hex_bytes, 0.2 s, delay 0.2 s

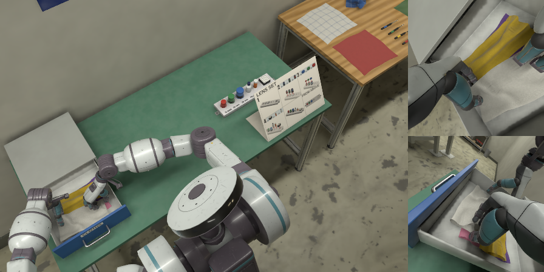R -579 1682 696, 0 100 1, -83 1 -56, 29, tips 22 33 154, 30 83 155, 6 82 154. L -756 1680 614, 11 88 -47, 42 -47 -78, 29, tips 22 -33 153, 30 -82 154, 6 -83 154. Base. Camera 1742, -4 85 53, 100 5 0

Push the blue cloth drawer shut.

7F48037C7800800800BEB8008008008008008008008008007ED7F27BD800800800C39800800800800800800800800800800800800
